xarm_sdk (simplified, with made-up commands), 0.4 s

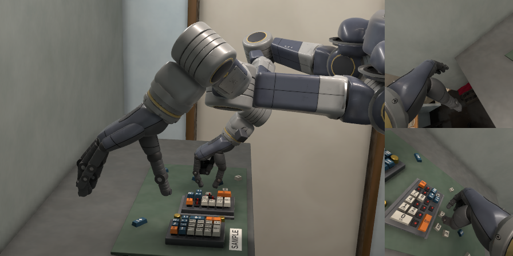R 445 -100 49, 0 0 -100, 100 -2 0, 12, tips 15 28 124, 15 66 126, 7 44 74, -10 41 66, -21 39 59. L 522 481 287, 0 0 -100, -100 0 0, 96, tips 15 12 123, 21 -106 124, 4 -106 125, -13 -107 122, -28 -104 102. Base. Camera 344 1189 607, 11 -95 -30, -99 -12 2
right.set_servo_cartesian([445.4, -100.5, 48.8, 179.9, 0.1, 89.0])
right.set_gripper_position(107)
right.move_thumb(15.4, 27.8, 124.2)
right.move_index(15.2, 65.8, 125.8)
right.move_middle(6.6, 43.9, 74.0)
right.move_ring(-9.6, 40.6, 66.0)
right.move_little(-21.5, 38.8, 59.2)
left.set_servo_cartesian([522.5, 481.1, 287.3, 179.9, 0.0, -90.0])
left.set_gripper_position(850)
left.move_thumb(15.1, 12.0, 123.1)
left.move_index(21.1, -105.7, 124.2)
left.move_middle(4.0, -106.2, 125.3)
left.move_ring(-12.5, -106.9, 121.5)
left.move_little(-28.1, -104.4, 102.2)
base.move(0.0, 0.0, 0.0)

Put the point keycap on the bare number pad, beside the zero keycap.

right.set_servo_cartesian([444.7, -100.9, 26.3, 180.0, 0.1, 88.5])
right.set_gripper_position(103)
right.move_thumb(15.5, 27.5, 124.2)
right.move_index(15.1, 66.0, 125.7)
right.move_middle(6.6, 43.9, 73.3)
right.move_ring(-9.6, 40.6, 66.1)
right.move_little(-21.3, 38.8, 59.1)
left.set_servo_cartesian([522.5, 481.1, 287.2, 179.9, 0.1, -90.0])
base.move(-0.1, 0.0, 0.0)
